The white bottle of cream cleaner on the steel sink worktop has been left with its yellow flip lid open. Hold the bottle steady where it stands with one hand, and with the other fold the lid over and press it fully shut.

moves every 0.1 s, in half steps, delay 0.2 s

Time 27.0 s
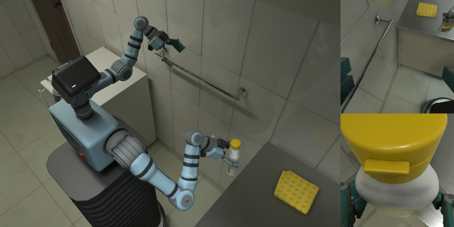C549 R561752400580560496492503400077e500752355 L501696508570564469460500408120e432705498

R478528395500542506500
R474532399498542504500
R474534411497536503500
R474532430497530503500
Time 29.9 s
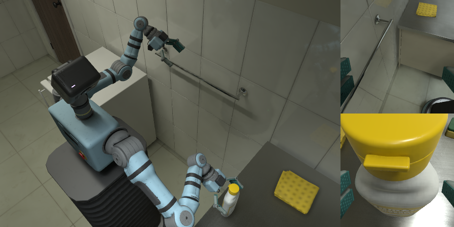C549 R554771361564563455441502419120e498736330 L500696507570564469460500408120e432705498

R451488534485484476500
R443482538482484473500
R439476539481484472500
R442470534481486472500
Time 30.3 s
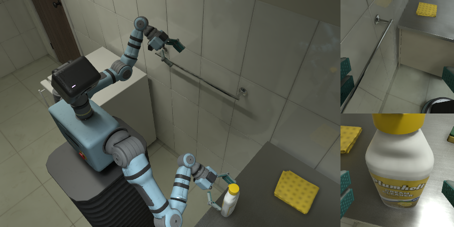C549 R547770366574552458449503414120e485752335 L501696507570564469460500408120e432705498

R445470528484486475500
R459476519486490480500
R481488508
hold
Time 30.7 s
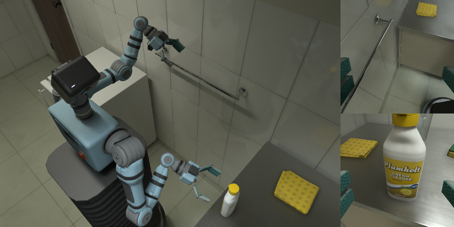C549 R535764374586533462459501409120e454766349 L500696508570564469460500408120e432705498

hold
hold
hold
hold
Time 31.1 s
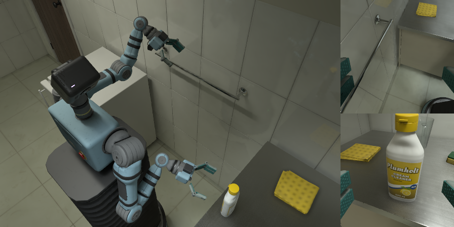C549 R532762375588528462461500408120e447767352 L500696508570564469460500408120e432705498

R498500501
hold
hold
hold
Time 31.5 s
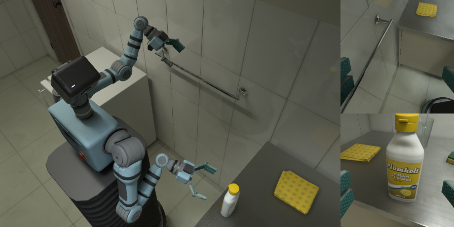C549 R532762375589528462461500408120e447767352 L500696508570564469460500408120e432705498

hold
R500500500
hold
hold
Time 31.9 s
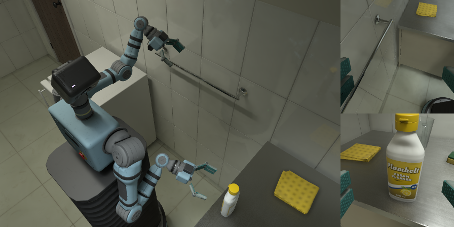C549 R532763375588528462461500408120e447767352 L500696507570564469460500408120e432705498

hold
hold
hold
hold
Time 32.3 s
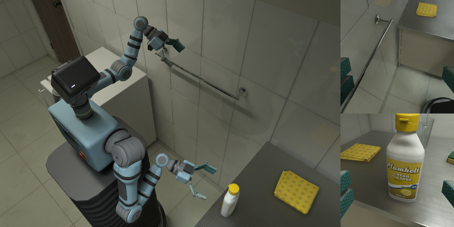C549 R532763375589528463461500408120e447767352 L500696508570564469460500408120e432705498

hold
hold
hold
hold
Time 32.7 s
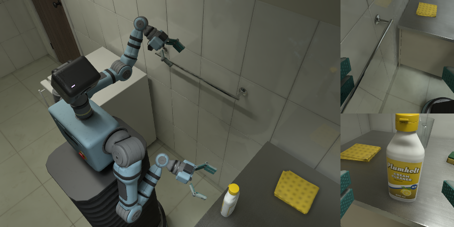C549 R532763375589528463461500408120e447767352 L500696508570564469460500408120e432705498

done
